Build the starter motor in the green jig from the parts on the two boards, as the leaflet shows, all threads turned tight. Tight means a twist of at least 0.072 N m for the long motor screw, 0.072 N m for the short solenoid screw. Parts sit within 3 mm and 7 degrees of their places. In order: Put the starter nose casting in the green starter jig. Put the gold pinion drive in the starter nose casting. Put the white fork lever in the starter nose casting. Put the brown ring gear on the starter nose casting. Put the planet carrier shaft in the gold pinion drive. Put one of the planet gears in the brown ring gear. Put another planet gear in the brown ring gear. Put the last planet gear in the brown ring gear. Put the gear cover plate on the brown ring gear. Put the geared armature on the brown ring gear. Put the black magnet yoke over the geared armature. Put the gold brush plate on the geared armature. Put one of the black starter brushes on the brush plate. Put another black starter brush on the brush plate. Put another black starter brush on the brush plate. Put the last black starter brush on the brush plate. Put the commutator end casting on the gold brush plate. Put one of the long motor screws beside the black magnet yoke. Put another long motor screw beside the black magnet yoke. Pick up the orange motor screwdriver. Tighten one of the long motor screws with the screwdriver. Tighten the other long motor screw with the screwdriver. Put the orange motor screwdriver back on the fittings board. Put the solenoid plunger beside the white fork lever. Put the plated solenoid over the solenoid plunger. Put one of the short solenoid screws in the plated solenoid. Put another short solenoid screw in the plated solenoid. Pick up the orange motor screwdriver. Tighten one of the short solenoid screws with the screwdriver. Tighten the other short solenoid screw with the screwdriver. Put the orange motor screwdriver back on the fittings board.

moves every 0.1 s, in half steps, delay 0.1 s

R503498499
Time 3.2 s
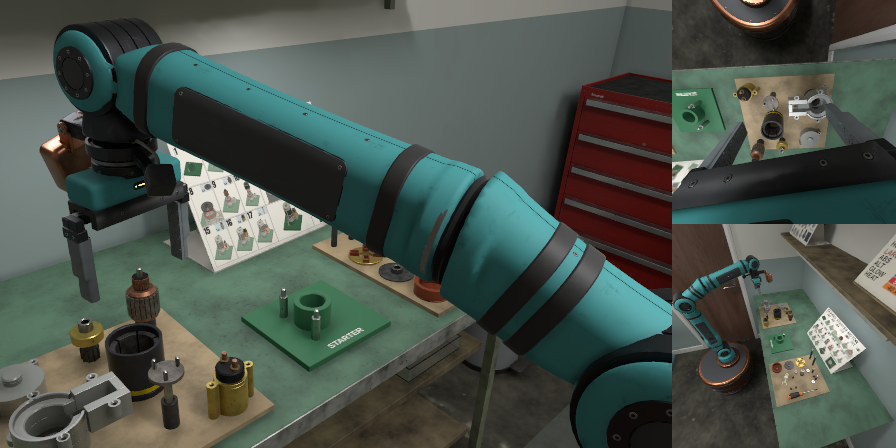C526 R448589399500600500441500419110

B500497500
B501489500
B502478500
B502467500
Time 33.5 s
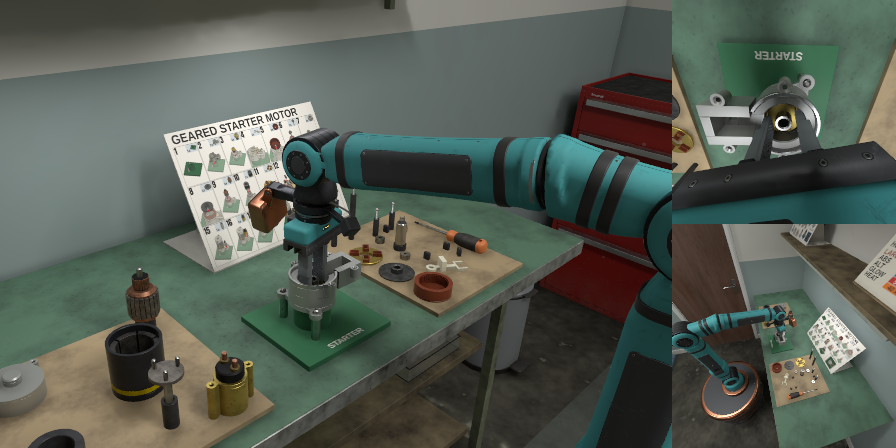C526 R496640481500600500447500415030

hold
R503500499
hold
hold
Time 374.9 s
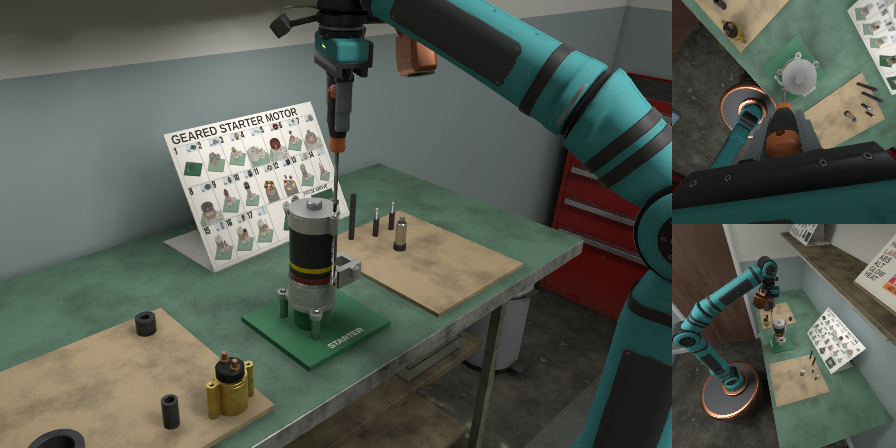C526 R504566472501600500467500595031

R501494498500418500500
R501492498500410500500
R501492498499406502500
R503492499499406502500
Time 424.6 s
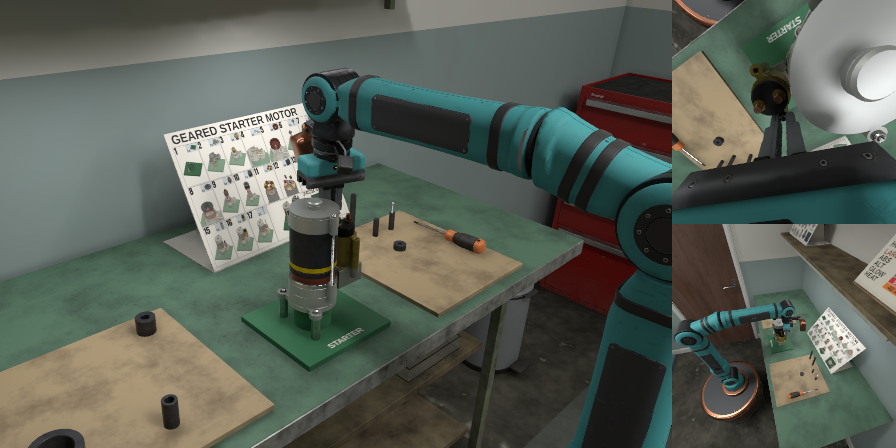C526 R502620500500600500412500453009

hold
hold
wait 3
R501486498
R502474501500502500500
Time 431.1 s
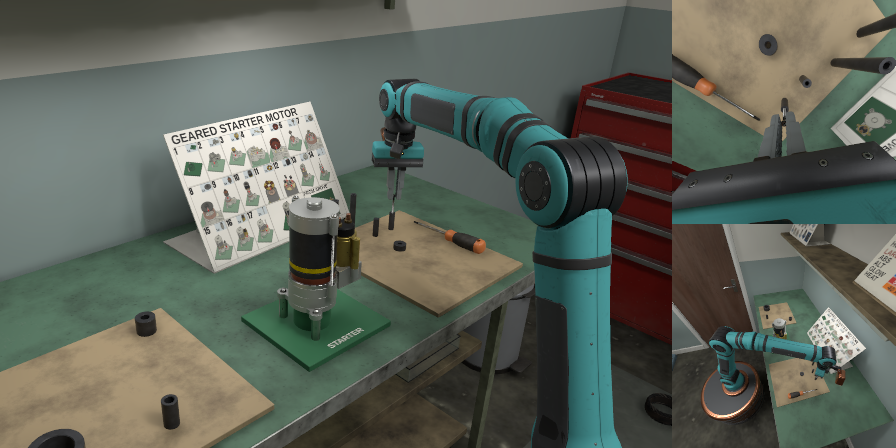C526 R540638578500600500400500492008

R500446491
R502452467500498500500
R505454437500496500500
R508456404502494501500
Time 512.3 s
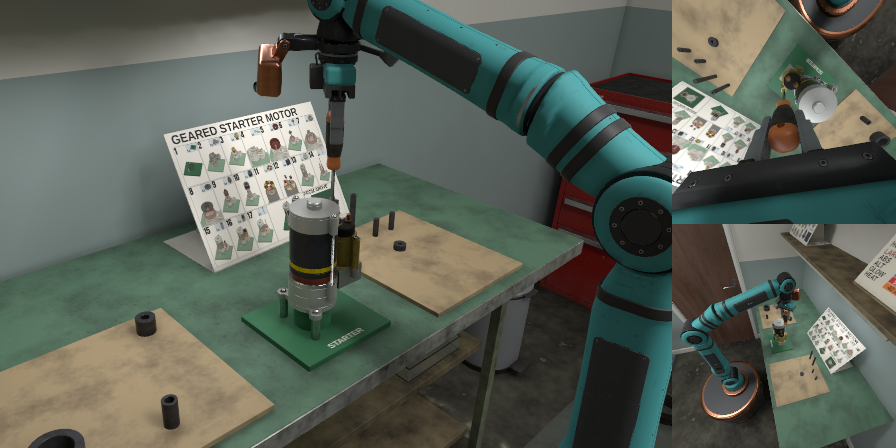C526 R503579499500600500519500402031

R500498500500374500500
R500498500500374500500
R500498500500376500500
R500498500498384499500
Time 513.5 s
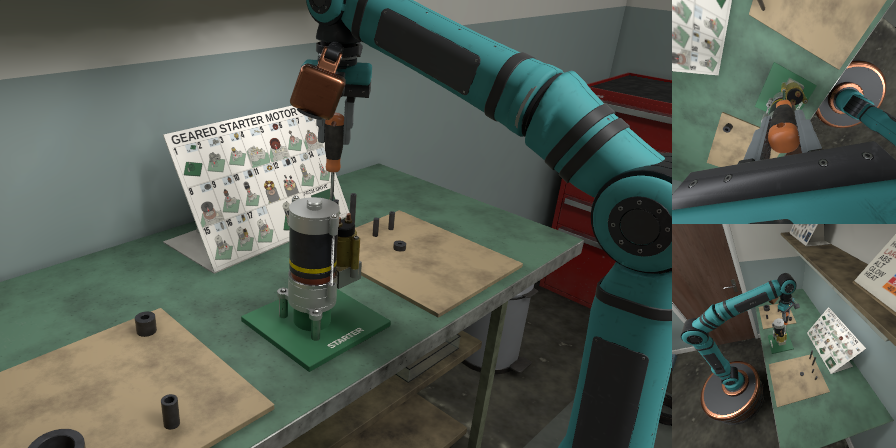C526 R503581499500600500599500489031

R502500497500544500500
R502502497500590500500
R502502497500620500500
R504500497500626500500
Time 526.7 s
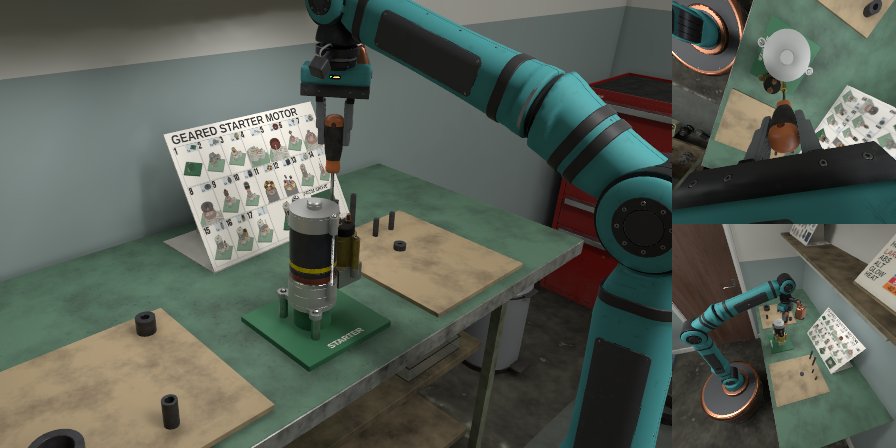C526 R503581499500600500402500519031

R499500497500626500500
R501500498500626500500
R500500500497626501500
R500502500497626501500
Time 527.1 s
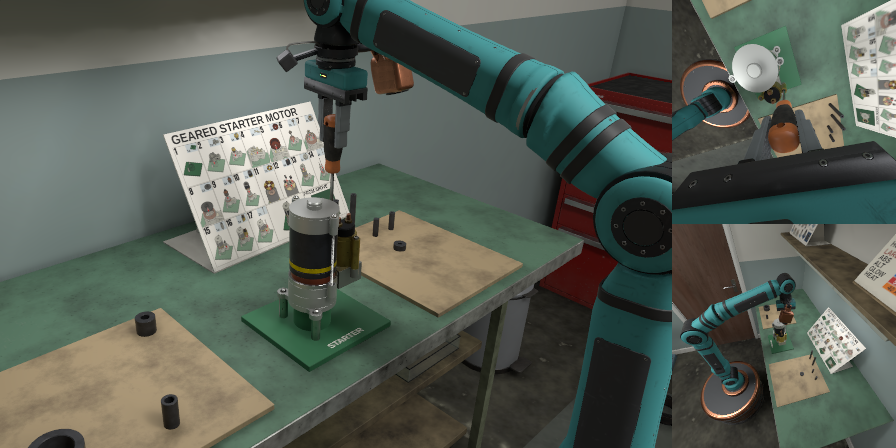C526 R503581499500600501447499585031

R500500500497626501500
R500500500500618500500
R501494498499576502500
R501490498499524502500
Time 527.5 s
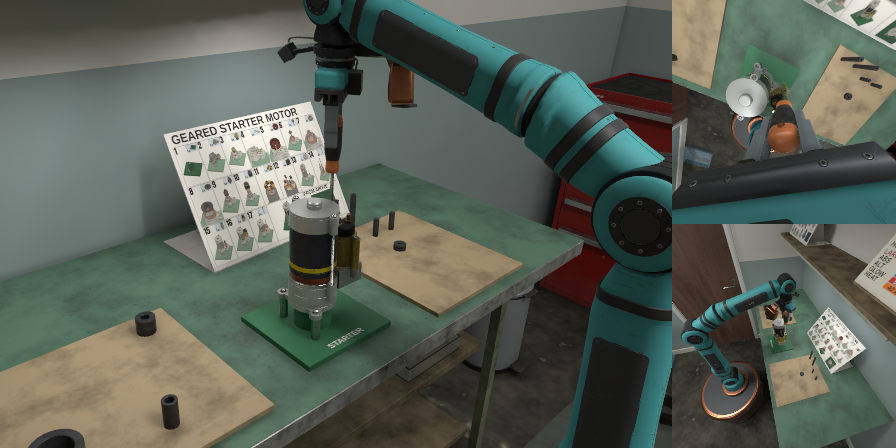C526 R502581499501600500523499597031

R501488498499458502500
R501492498499410502500
R502496497500384500500
R502498497502378501500
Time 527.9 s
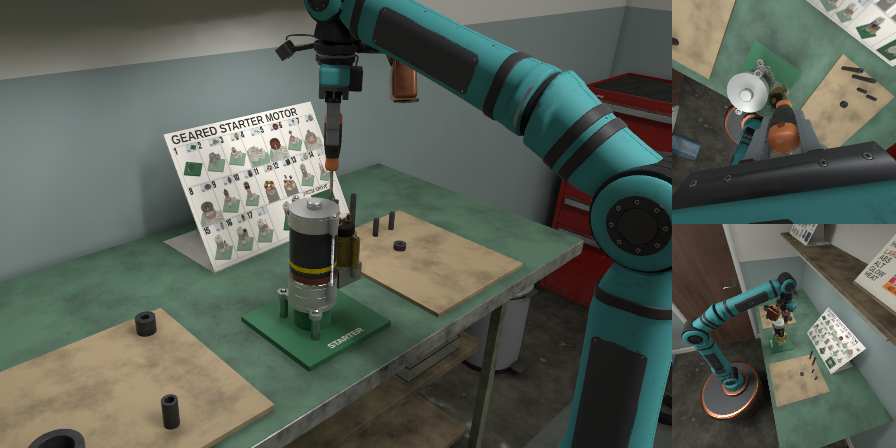C526 R502580499500600499492501600031

R503496495502376501500
R505496496502376501500
R504496497500376500500
R504498497500376500500
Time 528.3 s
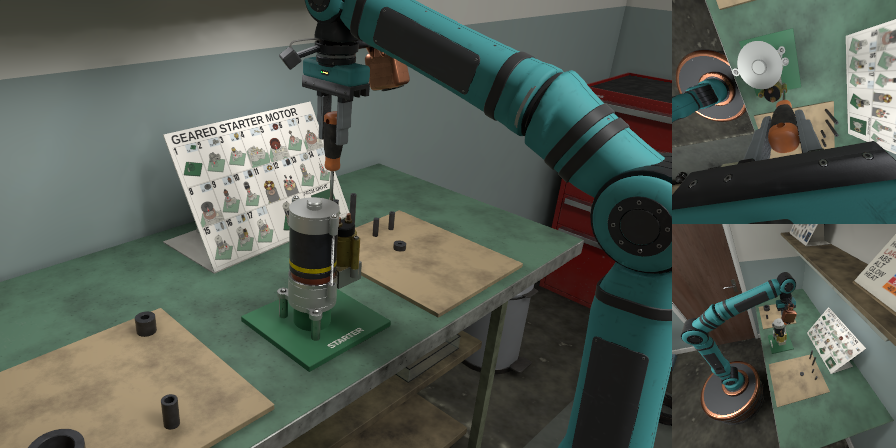C526 R503580499500600500422500563031

R502498497500374500500
R504498497502374501500
R504496497502376501500
R503496499501376503500
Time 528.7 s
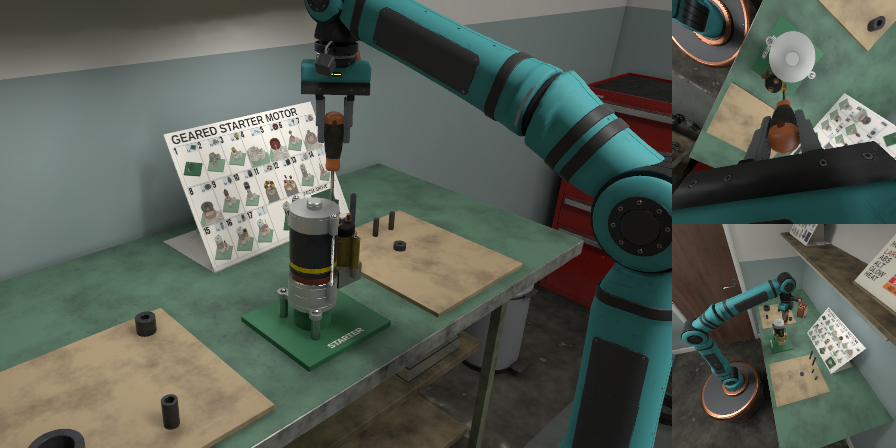C526 R503580498500600500401500486031

R503498499499376502500
R503498499500374500500
R503498499500376500500
R503496499500376500500
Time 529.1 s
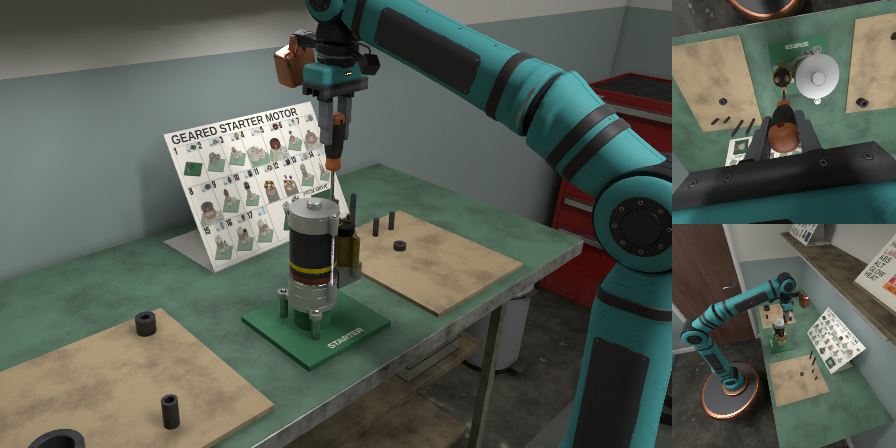C526 R503580499500600500442500418031

R503498499499376502500
R503498499500376500500
R502498501500376500500
R502496501500374500500
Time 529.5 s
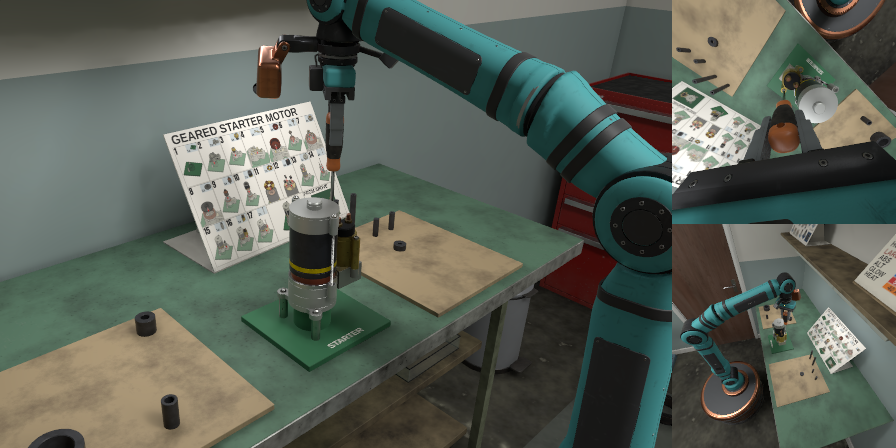C526 R503580499500600500519500402031

R502498501498374499500
R501498498500376500500
R500498500500376500500
R500496500500382500500
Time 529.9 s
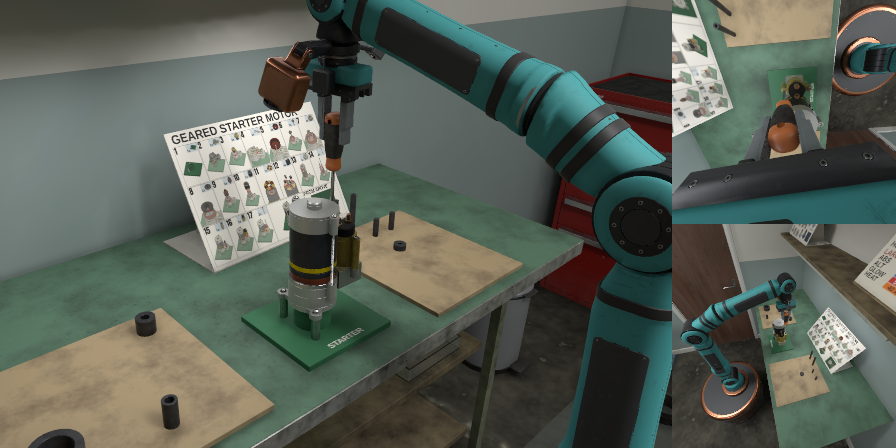C526 R503580499500600500585500447031

R500498500500420500500
R501500498
R502504497
R502506497
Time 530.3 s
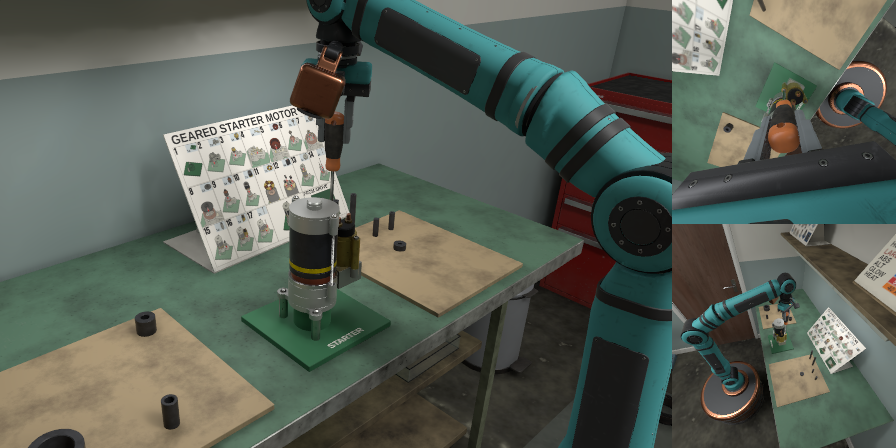C526 R503580499499600500599501489031

R501506498500498500500
hold
hold
hold
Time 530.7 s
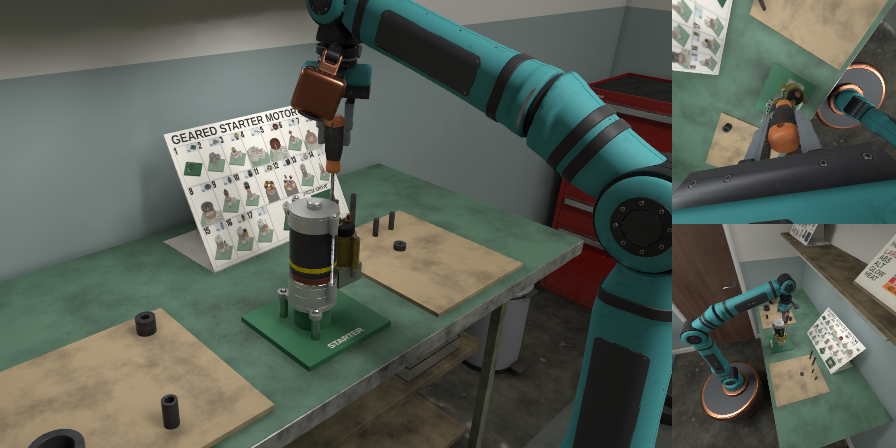C526 R503581499500600500600500490031

R501500498500548500500
R503502499500594500500
R504502497500624500500
R504502497500628500500
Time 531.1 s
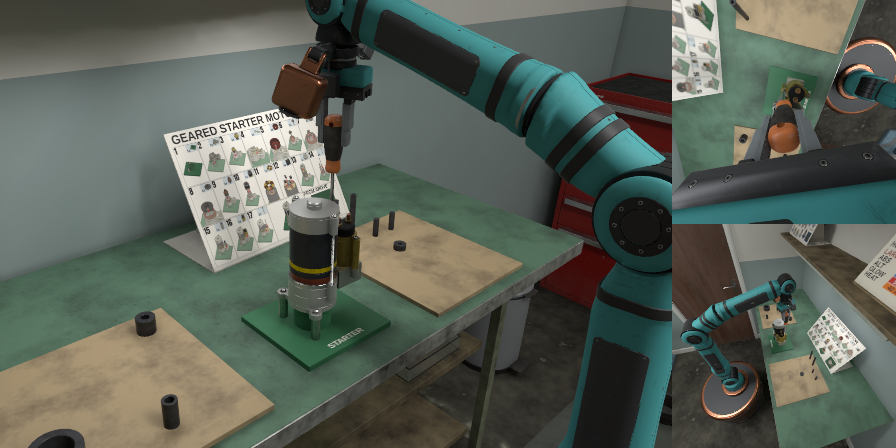C526 R503581499500600500589500455031

R502502497500630500500
R502502497500630500500
R502502497500628500500
R503502495500626500500
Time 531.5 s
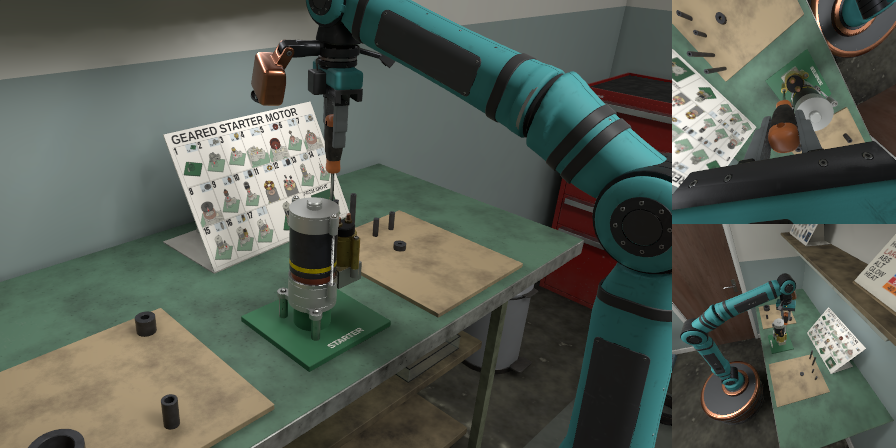C526 R503581499500600500526500404031

R502502497500624500500
R500502496498624499500
R500502496498624499500
R500502496498624499500
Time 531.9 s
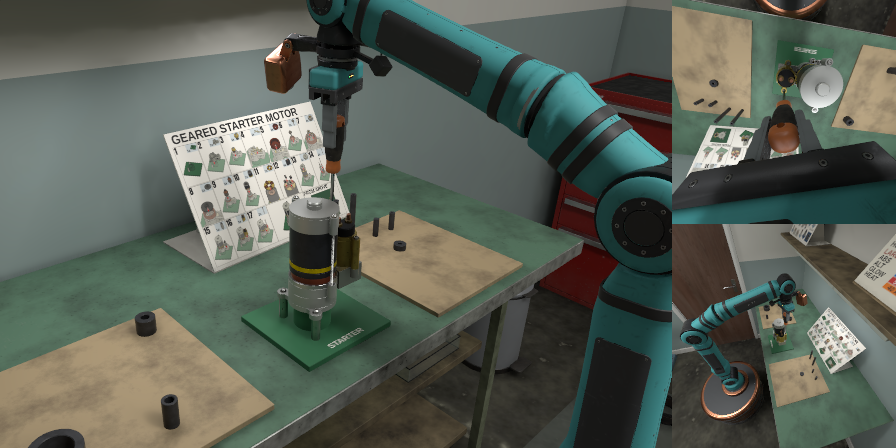C526 R503581499500600500449500414031

R500502496500624500500
R500502496498622499500
R499502497498624499500
R499502497498626499500
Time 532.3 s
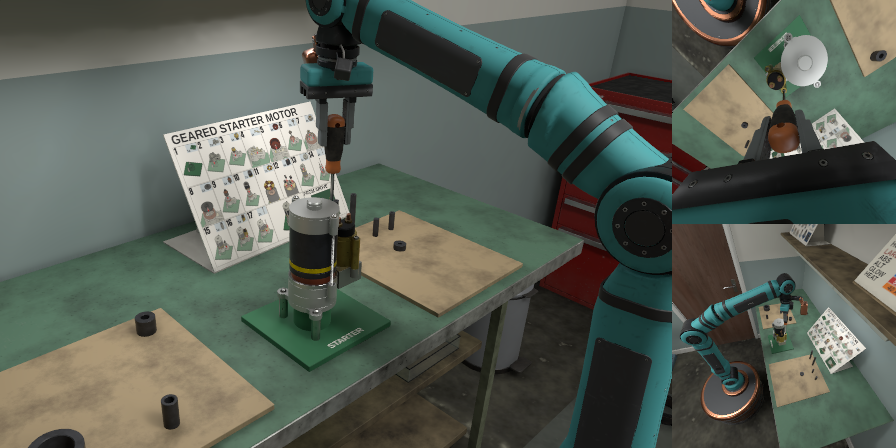C526 R503581499500600501403500477031

R499502497498628499500
R499502497500628500500
R500502500500628500500
R500502500497630501500
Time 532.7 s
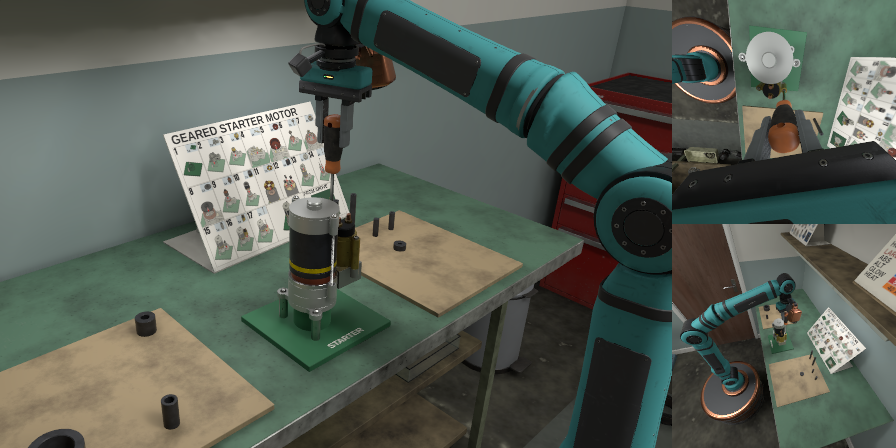C526 R503581499500600501417500555031

R500502500497630501500
R500502500499602502500
R501502498500556500500
hold
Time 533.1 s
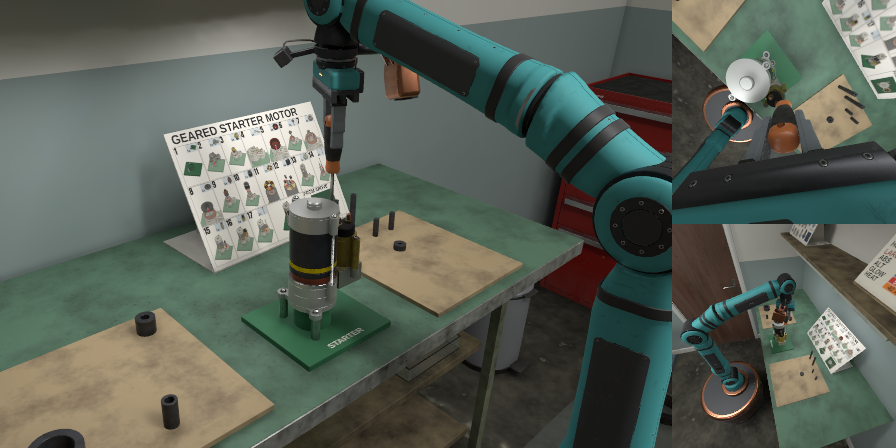C526 R503581499500600500475500597031

hold
hold
R501494498499486502500
R501486498499470502500
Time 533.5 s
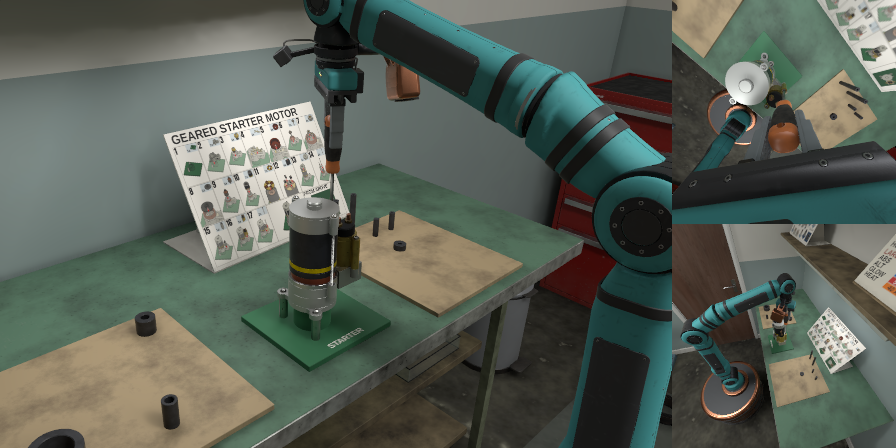C526 R503581499500600500477500597031

R501484498499472502500
hold
hold
hold
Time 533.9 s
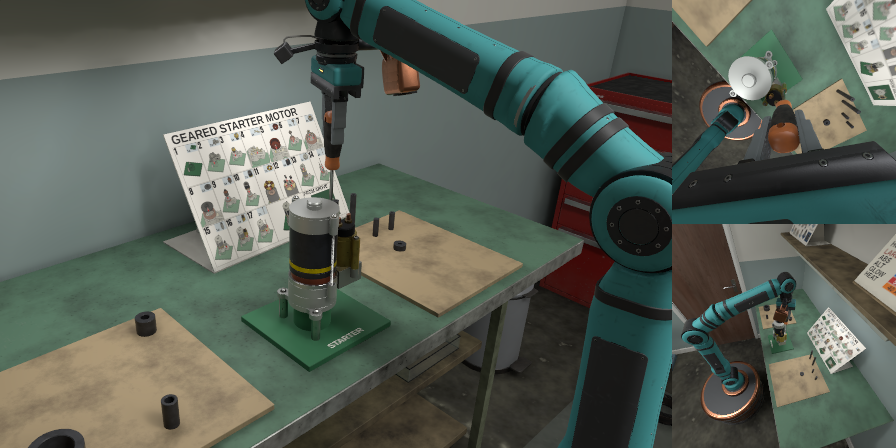C526 R502580499500600500464500593031

R510502506502494497500
R524508515505484496500
R544518536509470491500
R563528551516458488500
R577536568520446484500
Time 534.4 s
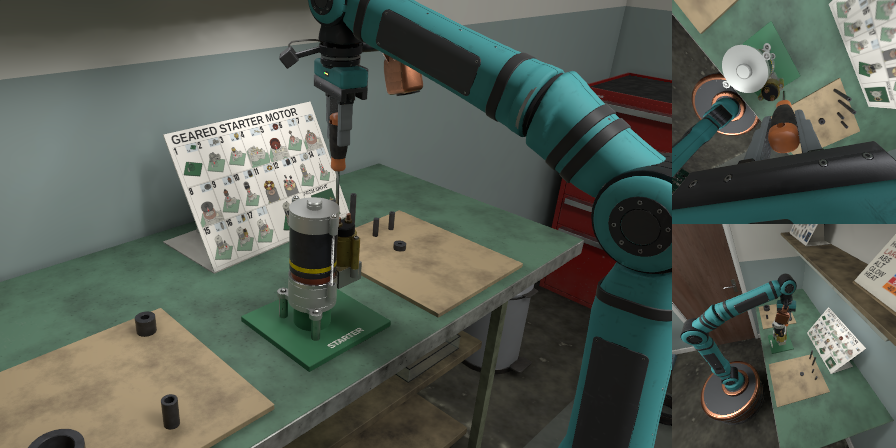C526 R506581502502600502455499589031

R588540576522438480500
R592540581523432479500
R591542583525428480500
R590540582528424479500
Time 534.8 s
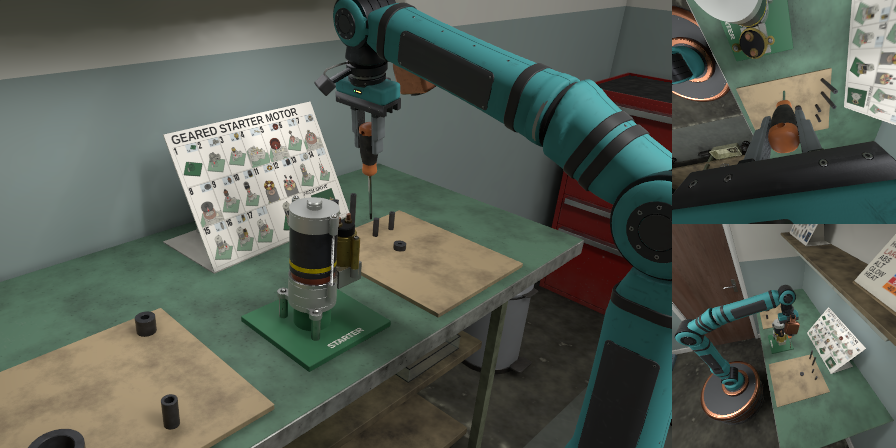C526 R521589516510598517424496565031

R590540582528426479500
R588540581526436487500
R586542580523448496500
R585542577521454503500
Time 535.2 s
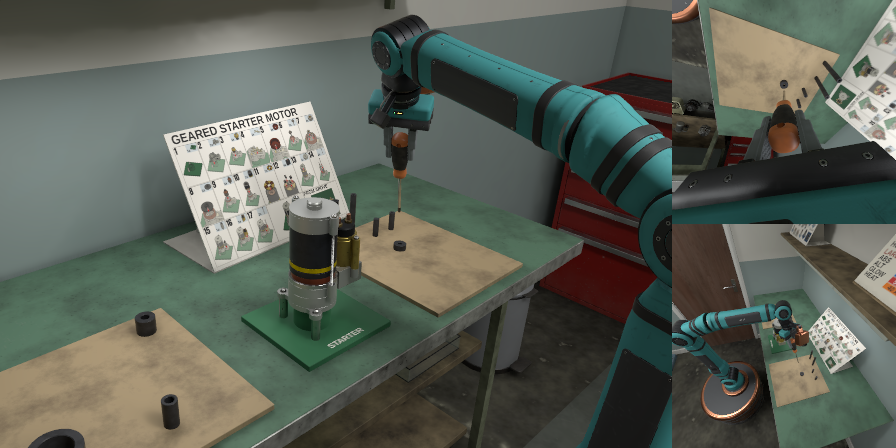C526 R537598532508593536403499524031

R584540576520456504500
R583540578522452505500
R581540577524450506500
R580540574524448506500
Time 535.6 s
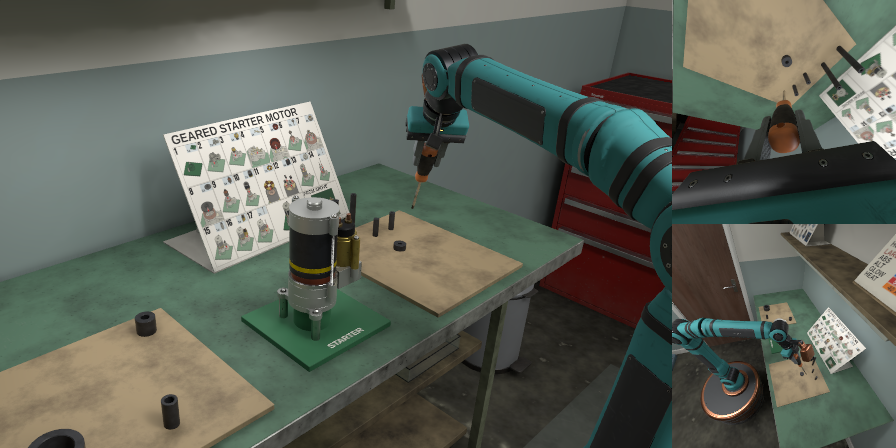C526 R552606547493588548400496493031

R577540572524446506500
R571546567524446506500
R562552557524444506500
R549558543522448505500
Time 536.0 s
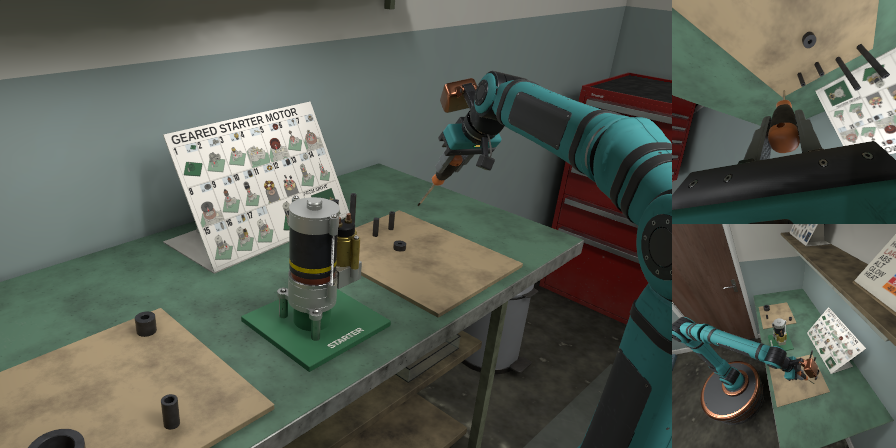C526 R566614560471580553409495458031

R534564530520454504500
R519560515516468504500
R509548505
R503528499502494501500
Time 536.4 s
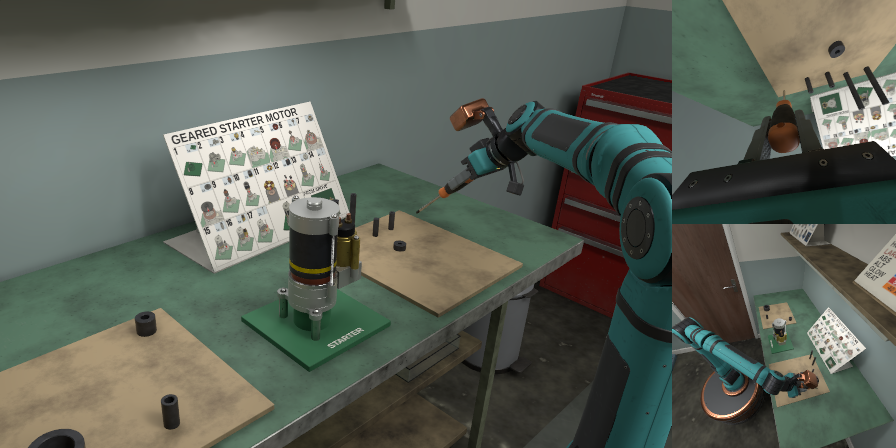C526 R573626567453571552426499433031

R499510497
hold
hold
hold
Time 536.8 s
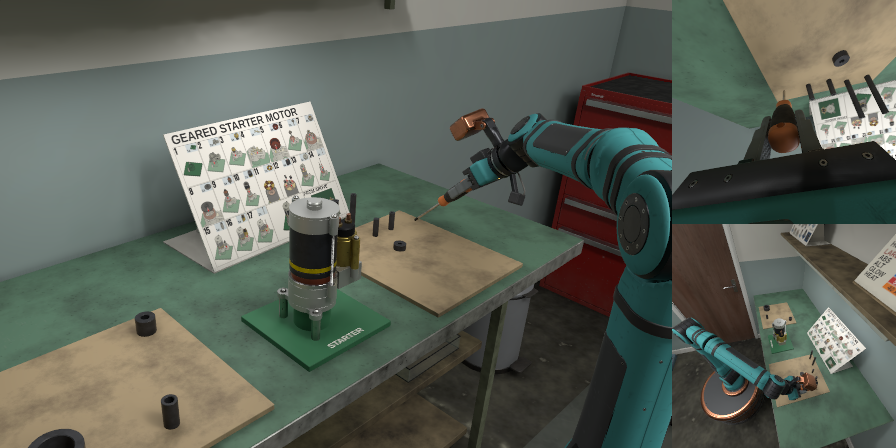C526 R573630568451571551427500431031

R505512491500500500508
R509526487
R515534481
R519534478
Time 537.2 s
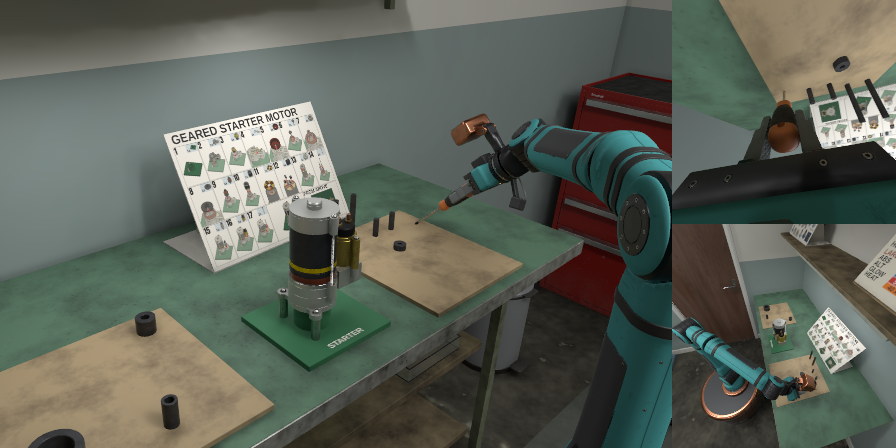C526 R574633567451570551427500431032

R520540477
R522546478
R520550477
R519552478
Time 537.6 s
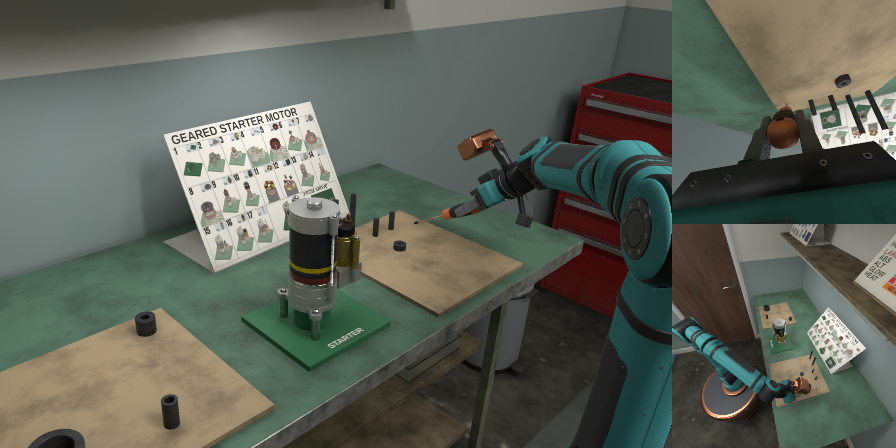C526 R578641563451570552427500431032

R516552479
R514552483
R512548486
R509544489499500497500
